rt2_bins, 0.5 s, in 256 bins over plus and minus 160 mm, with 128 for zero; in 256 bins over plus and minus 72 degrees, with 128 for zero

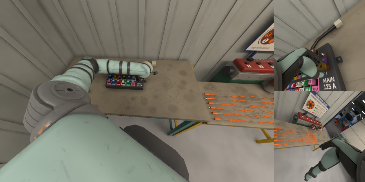R 356 -473 398, 0 0 -100, 91 -42 0, 81, tips 13 -10 103, 18 89 104, 3 90 105. L 466 302 69, 0 0 -100, -58 -81 0, 22, tips 13 -20 105, 17 -56 105, 3 -55 106. Base. Camera 66 40 599, 45 33 -83, 57 -82 -2

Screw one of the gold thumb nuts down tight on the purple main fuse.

0 128 129 128 128 128 128 0 128 128 128 128 128 128 128 128 128 128 128 128 127 128 31 244 129 115 125 128 135 126 128 132 127 128 128 128
